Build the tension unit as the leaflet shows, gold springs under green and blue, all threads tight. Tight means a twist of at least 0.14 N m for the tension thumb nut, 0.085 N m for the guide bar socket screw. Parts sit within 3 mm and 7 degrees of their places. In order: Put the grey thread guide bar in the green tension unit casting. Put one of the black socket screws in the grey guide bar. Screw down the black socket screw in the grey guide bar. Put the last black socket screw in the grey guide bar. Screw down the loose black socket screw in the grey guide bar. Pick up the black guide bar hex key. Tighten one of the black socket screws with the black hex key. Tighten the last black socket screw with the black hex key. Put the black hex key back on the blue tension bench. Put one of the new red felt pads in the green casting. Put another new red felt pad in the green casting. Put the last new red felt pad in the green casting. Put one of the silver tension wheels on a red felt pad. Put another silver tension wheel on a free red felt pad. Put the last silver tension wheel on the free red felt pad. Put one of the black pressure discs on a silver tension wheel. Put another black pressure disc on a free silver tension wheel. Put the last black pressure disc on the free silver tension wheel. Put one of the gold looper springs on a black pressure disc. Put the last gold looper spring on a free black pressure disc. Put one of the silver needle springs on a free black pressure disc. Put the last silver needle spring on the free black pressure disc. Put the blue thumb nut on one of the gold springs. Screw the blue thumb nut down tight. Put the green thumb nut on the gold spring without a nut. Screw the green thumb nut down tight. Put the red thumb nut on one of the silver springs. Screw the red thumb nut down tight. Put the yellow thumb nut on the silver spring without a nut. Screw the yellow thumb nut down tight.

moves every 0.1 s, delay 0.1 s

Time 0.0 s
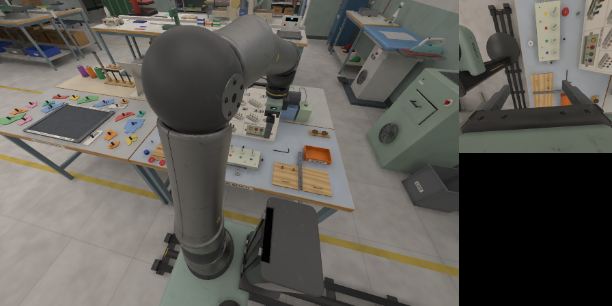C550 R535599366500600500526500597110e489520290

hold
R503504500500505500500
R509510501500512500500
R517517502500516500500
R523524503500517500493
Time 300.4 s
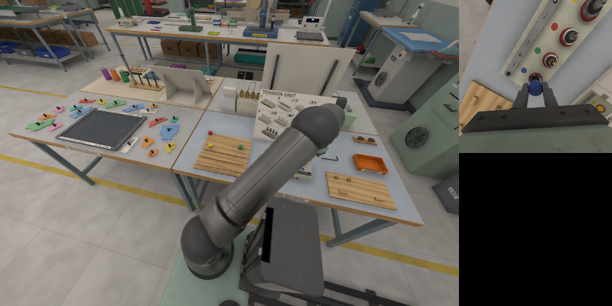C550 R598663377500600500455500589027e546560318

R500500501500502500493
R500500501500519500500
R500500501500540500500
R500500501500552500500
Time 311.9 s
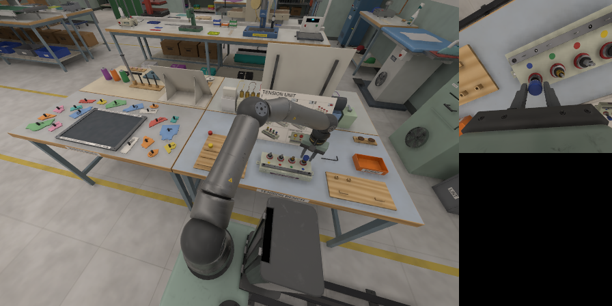C550 R598663377500600500412500547033e516575353

R500500500500446500500
R500499500500445500500
R500500500500445500500
R500500500500446501500
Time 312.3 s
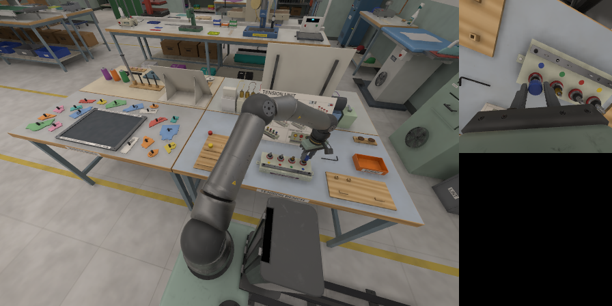C550 R598663377501600500406500467033e519570349

R500500500500446501500
R500500500500445500500
R500500500500445500500
R500499500500446500500
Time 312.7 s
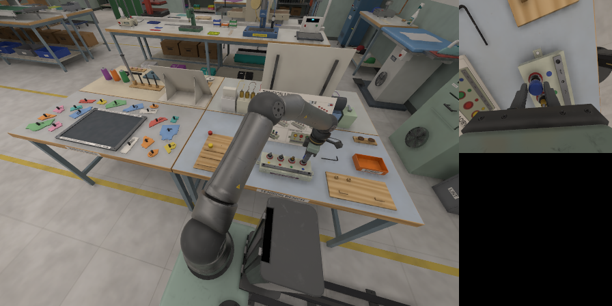C550 R598663377500600500461500408033e523566345

R500500500500446500500
R500500500500445500500
R500500499500445500500
R500499500500446500500
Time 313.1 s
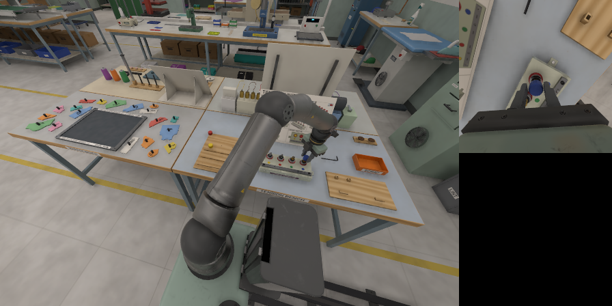C550 R598664377500600500533500405033e528563339

R500499500500446500500
R500500500500445500500
R500500500500446500500
R500500500500446500500
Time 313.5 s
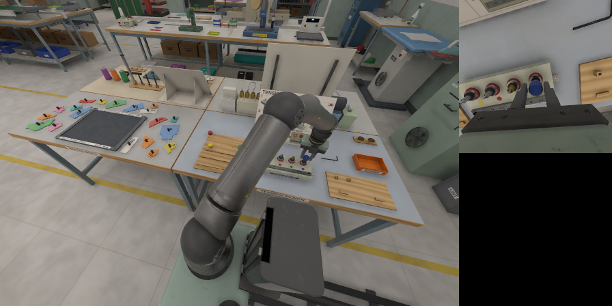C550 R598663377500600500595500470033e532560334

R500500500500446500500
R500500500500446500500
R500500500500446500500
R500500500500445500500
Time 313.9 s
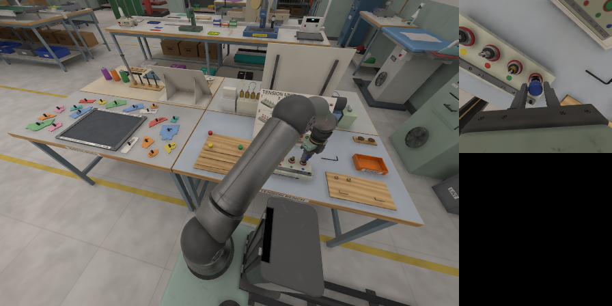C550 R598663377500600500586500550033e537559329

R500500500500445500500
R500500500500446500500
R500500500500446500500
R500500500500446500500
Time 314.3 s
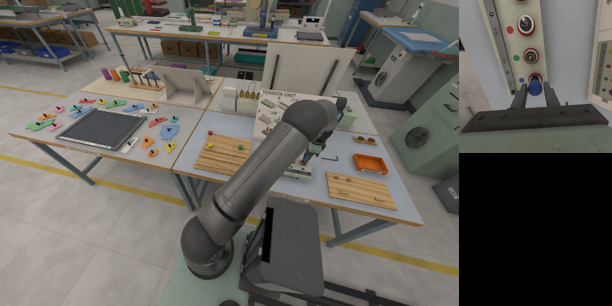C550 R598663377500600500521500598033e541559323

R500500500500445500500
R500500500500460500500
R500500500500483500500
R500500500500496500500
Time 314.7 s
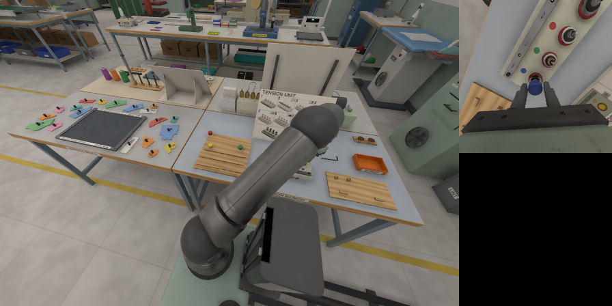C550 R598663377500600500456500590033e545560319

R500500499500500500493
R500500500
R500500500500500500493
hold
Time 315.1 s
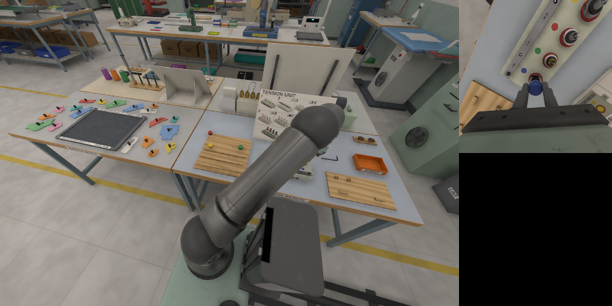C550 R598663377500600500455500589027e546560318

hold
R500500501501515500493
R500500501500537500500
R500500501500551500500
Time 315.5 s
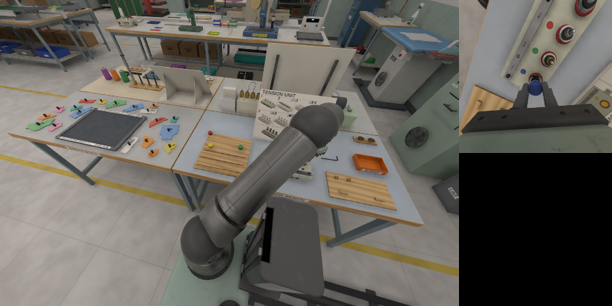C550 R598663377500600500470500596027e545560319

R500500501501554500500
R500500501500554500500
R500500501500555500500
R500500501500555500500
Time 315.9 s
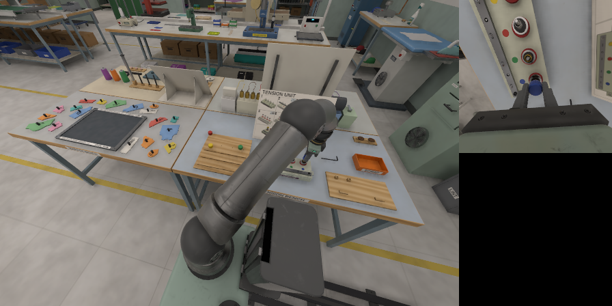C550 R598663377500600500540500592027e541559324

R500500501500554500500
R500500501500554500500
R500500500500555500500
R500500500500555500500
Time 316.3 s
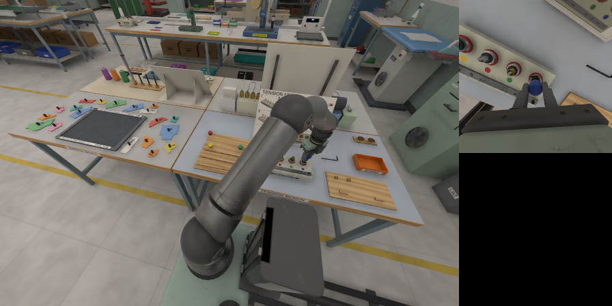C550 R598663377500600500598500521027e536559330

R500500500500554500500
R500500500500554500500
R500500500500555500500
R500500500500555500500
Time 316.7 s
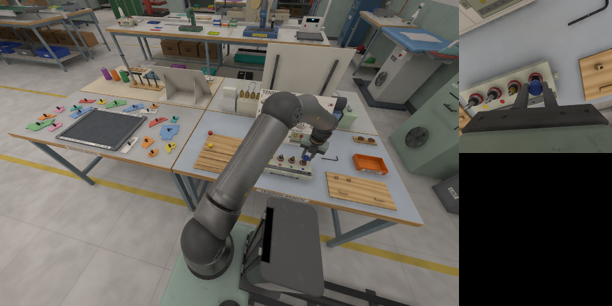C550 R598663377500600500582500442027e531561335

R499500500500554500500
R499500501500554500500
R499500501500555500500
R499500501500555500500
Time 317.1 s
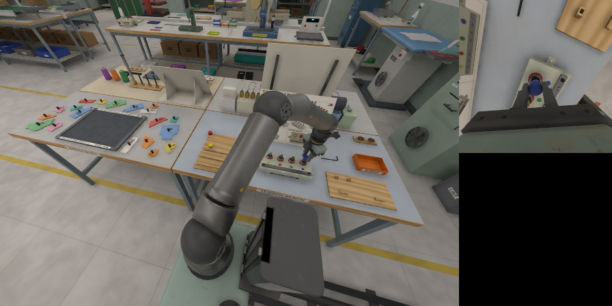C550 R598663377500600500512500401027e526563341

R499500501500554500500
R499500501500554500500
R499500501500555500500
R499501501500555500500
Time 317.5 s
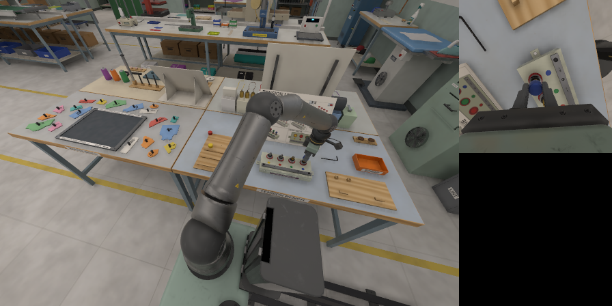C550 R598663377500600500443500418027e522567346

R499501501500555500500
R500501501500555500500
R500501499500555501500
R500501497500556500500
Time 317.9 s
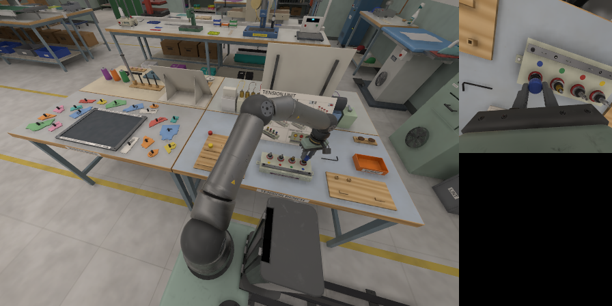C550 R598663377500600500401500486028e519571350

R499501498500556500500
R499501498500541501500
R498501498500519501500
R499501499499505500500
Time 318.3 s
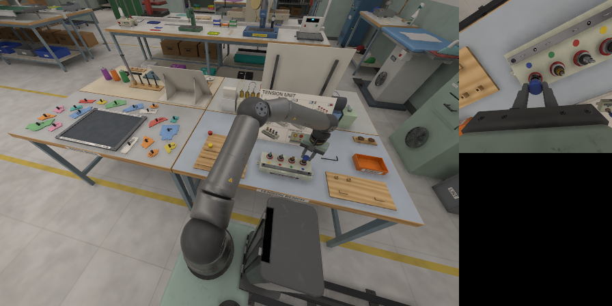C550 R599663377500600501418500557028e516575353

hold
R499501500500500500515
R499501500500500500507
hold
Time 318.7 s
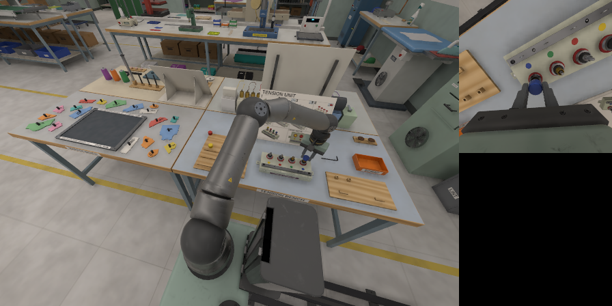C550 R598663377500600501420500561042e516575354

hold
hold
hold
R500488500
R499477500500499500500
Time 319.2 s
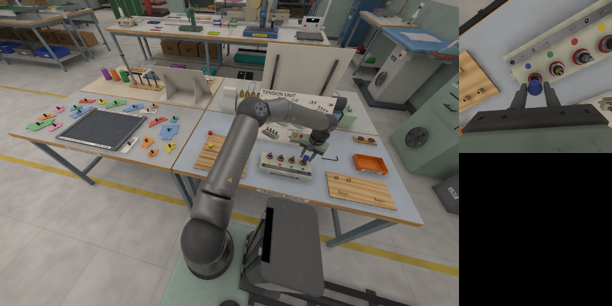C550 R598663377500600500420500561034e516575354

R496476501500494500500
R492482503500488500500
R483487507500484500500
R473492510500482500508
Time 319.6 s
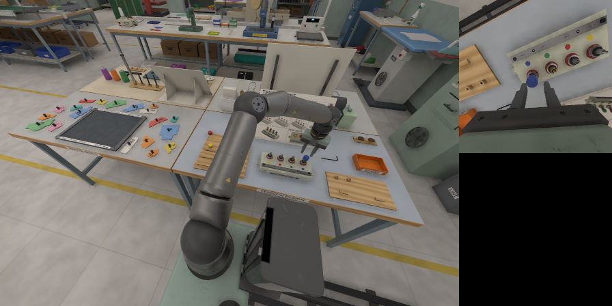C550 R596654378500600500414500550034e513570352

R467497513499482500500
R465500514499483500500
R465503514500482500500
R465504514500482501500
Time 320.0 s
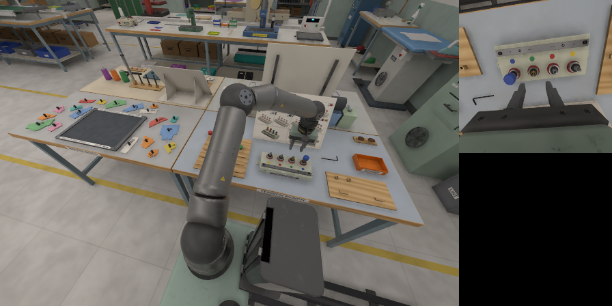C550 R583652383500600500404501528042e504564352

R465505514500483501500
R465506515500483500500
R465506514500482500500
R465506514500482500500
